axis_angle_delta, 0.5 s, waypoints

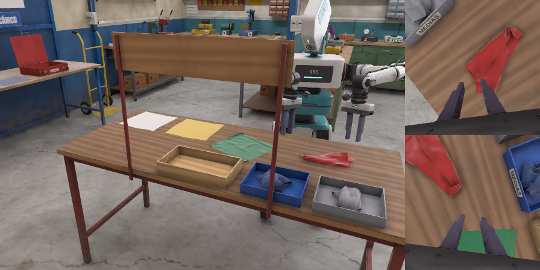R 538 -147 931, 15 0 -99, 70 -71 11, 40. L 559 152 932, 14 0 -99, -70 -71 -10, 40. Base. Camera 2026 -278 1523, -90 -17 -39, -19 98 0

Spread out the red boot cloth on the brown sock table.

right position: 0.1 0.0 -0.1; rotation: 0.62 -0.78 0.13 0.2
left position: 0.0 -0.2 0.0; rotation: 0.16 -0.50 -0.85 0.5
base: 0.0 0.0 7.3
